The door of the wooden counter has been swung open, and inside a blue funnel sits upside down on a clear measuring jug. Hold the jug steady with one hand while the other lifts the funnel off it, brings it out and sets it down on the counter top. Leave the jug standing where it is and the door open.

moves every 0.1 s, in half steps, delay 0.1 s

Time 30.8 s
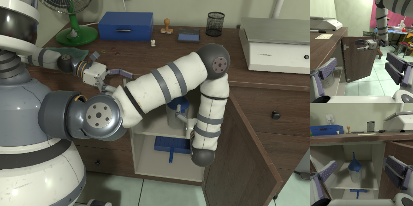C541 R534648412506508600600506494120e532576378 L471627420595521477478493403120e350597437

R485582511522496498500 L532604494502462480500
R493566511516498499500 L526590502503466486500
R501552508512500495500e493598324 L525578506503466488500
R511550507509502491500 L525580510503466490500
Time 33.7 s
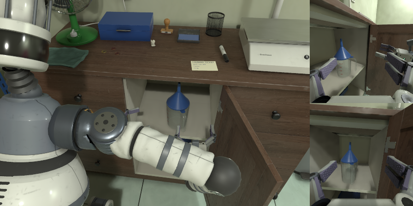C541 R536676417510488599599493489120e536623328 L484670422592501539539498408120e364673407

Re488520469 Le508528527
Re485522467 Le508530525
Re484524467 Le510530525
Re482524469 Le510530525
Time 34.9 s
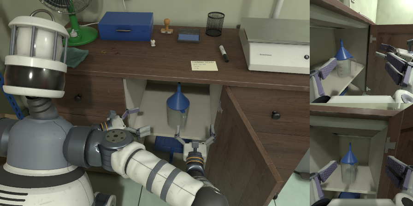C541 R536676417510487599599493489120e527634313 L484670422592500539539498408120e370690422

R500502498e477516490 Le522532522
Re477516490 Le524532522
Re475516492 Le526532522
Re473514494 Le528534522
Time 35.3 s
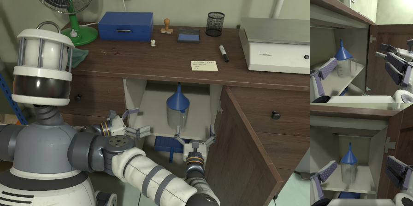C541 R536676416510487599599493489120e523637311 L484670422592501539539498408120e374696426

Re474514496 L500502500e530534522
Re472514498 Le530532520
Re476512500 Le525528518
R500500500e480510501 Le523522514
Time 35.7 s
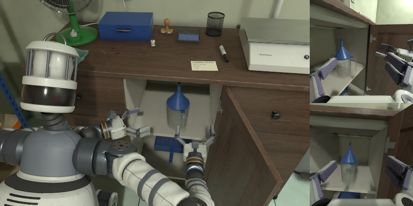C541 R536676416510487599599493489120e518639310 L484671422592501539539498408120e379702430

Re484508501 Le517518511
R500502502e488508501 L500502500e515516507
Re490506501 L500502500e510512505
Le508510505
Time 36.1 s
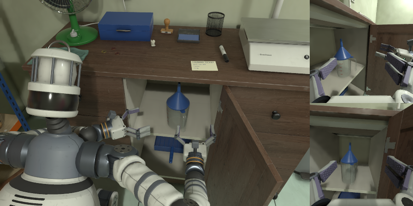C541 R536676416510487599599493489120e514640310 L484670422592500539539498408120e383706432

hold
hold
R500502500
hold
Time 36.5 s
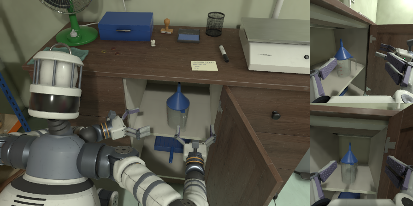C541 R536676417510487599599493489120e513641310 L484670422592500539539498408120e385707433

hold
hold
R503498514498498502500 L507514512500498500490
R506496532498496502500 L516528527500496500500
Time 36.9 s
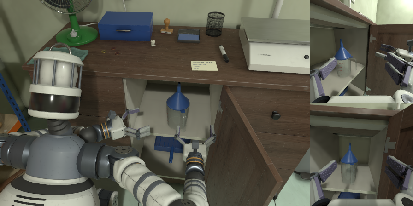C541 R536676417510487599599493489120e513641310 L484670422592500539539498408120e385707433

R508490554496494504500 L530550546500492502500
R505484568494492506500 L537562559500490502500
R500478578493494509500 L539574571500490502500
R494478583493496509500e541518537 L540578575500490502500
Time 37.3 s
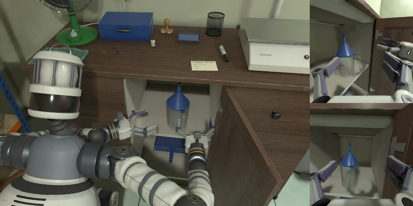C541 R537674427506490599600496494120e519643314 L490679431590501544544498410110e383709432

R486480583494496506500e545524545 L540580575500490504500
R478486584e550522552 L538578575500490504500
R468488581498498502500 L536578576500492502500
R460494575498498502500 L534578576500492502500
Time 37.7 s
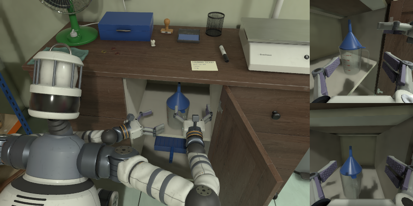C541 R534670443504493600600500496120e527647322 L497694445587502549549500413110e383712429

R457498565498496500500 L531572568498492504500
R458502555500496500500 L529560560498492504500
R463502543 L524548548498494502500
R468502532500498500500 L519538539
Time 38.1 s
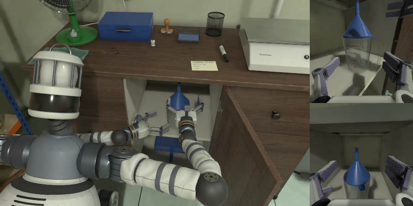C541 R526669455501493600600500499120e535649333 L503707458584504553553500415110e387713426

R481502517500498498500 L512522521500498500500
hold
hold
hold
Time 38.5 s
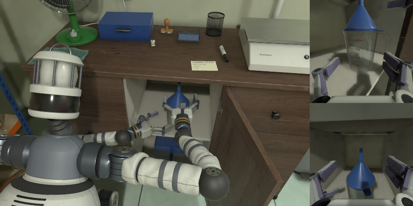C541 R523670458501493600600500499120e537650338 L505711462584504554555500416110e389714424

R497500516500500500460 L509498507500500502500
R497498534500500500460 L519496515498500502500
R496498552500498500460 L532496524498500502500
R496496558 L536500527496500504500
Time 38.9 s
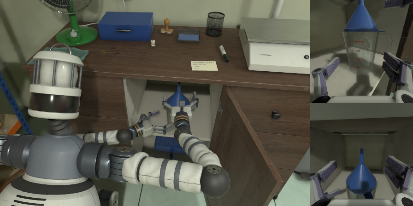C541 R523670462500493600600499500120e538652341 L507710464584505554555500416110e391712425

R498496560500500502460 L538502525
R498498556500500502460 L536502523498500504500
R499498546500500500478 L529504518
R501498534 L521502512498500502500
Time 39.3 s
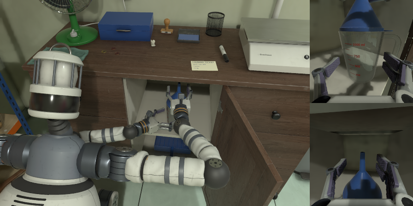C541 R522669473499493600600500501080e542657351 L514710468584508554555500416110e399707424

R499498520 L511502507
hold
hold
R500500500500500500460 L500500500500500500483
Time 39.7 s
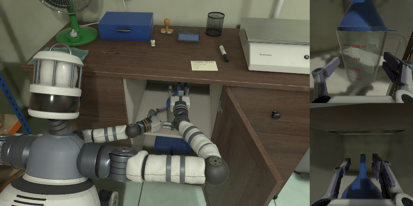C541 R522669476500493600600500500059e542660355 L516711470584509554555500416110e402704424

R500500500500500500460
R500500500500500500462
hold
hold
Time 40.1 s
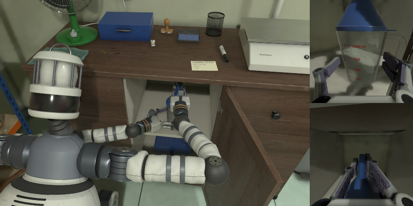C541 R522669476500493600600500500019e542660355 L516711470584509554554500416102e402704424

hold
hold
L500500500500500500493
R500500500500500500494 L500500500500500500504
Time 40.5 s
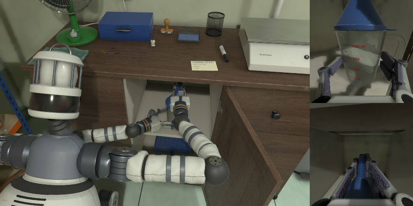C541 R522669476500493600600500500015e542660355 L516711470584509554555500416099e402704424

R500494500
R500486500
R500478500
R500476500
R500484500
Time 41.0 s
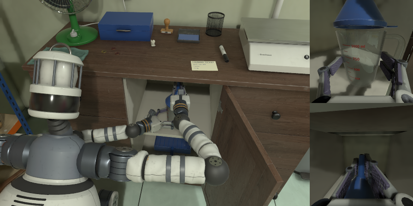C541 R522666476500493600600500500015e542660355 L516711470584509554554500416099e402704424

hold
hold
hold
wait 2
R504496480
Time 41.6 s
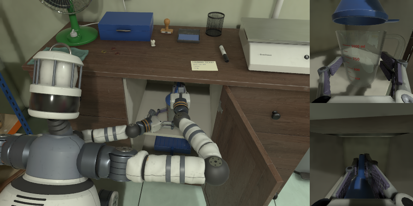C541 R522664476500493600600500500015e542660355 L516711470584509554554500416099e402704424

R509490457498500500500
R514480425494500500500
R517472402490500501500
R518464388490498503500
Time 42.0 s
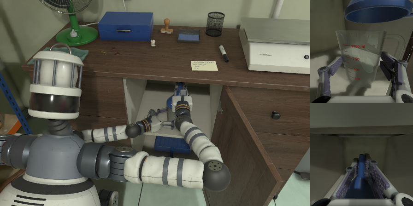C541 R524662467500496600600500500015e540654347 L516711470584509554554500416099e402704424

R516458387490494503500
R514454391492490503500
R508452393496488502500
R498442398502482502500e446606418
